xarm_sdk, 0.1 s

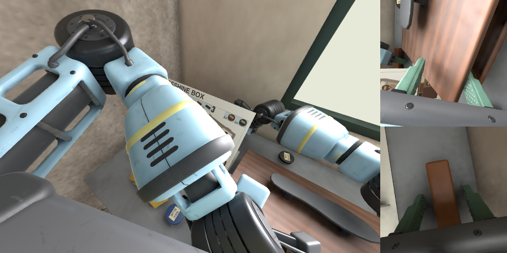R 673 -39 26, 30 39 -87, 93 -31 19, 61. L 333 -62 152, 53 -22 -82, -76 29 -58, 59. Base. Head 17 46. Camera 192 24 510, 66 20 -72, 29 -96 0
right.set_servo_cartesian([673.2, -39.4, 25.7, 167.9, -27.4, 77.2])
right.set_gripper_position(468)
left.set_servo_cartesian([333.0, -61.7, 152.2, -144.8, -0.7, -111.3])
left.set_gripper_position(453)
base.move(0.0, 0.0, 0.0)
head.move(16.8, 46.1)

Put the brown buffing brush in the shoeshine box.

right.set_servo_cartesian([673.5, -40.2, 25.6, 167.9, -27.4, 77.2])
right.set_gripper_position(159)
left.set_servo_cartesian([334.6, -64.2, 154.0, -144.8, -0.9, -111.1])
left.set_gripper_position(450)
base.move(-0.1, -0.1, 0.0)
